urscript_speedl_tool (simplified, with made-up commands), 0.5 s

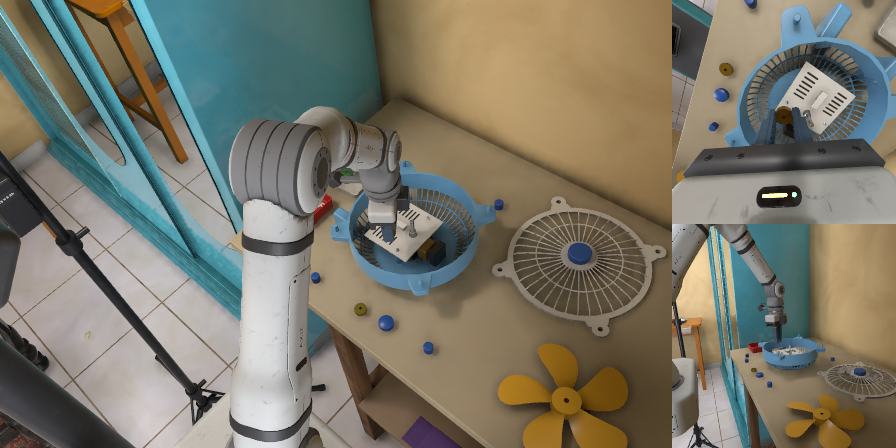R -51 972 739, 0 100 1, 12 -1 99, 22. Camera 1095, -12 78 61, 99 16 0

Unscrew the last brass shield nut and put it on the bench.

speedl(in_tool([0.078, -0.062, -0.004, 0.00, 0.00, 1.66]), a=5)
rq_move(255)
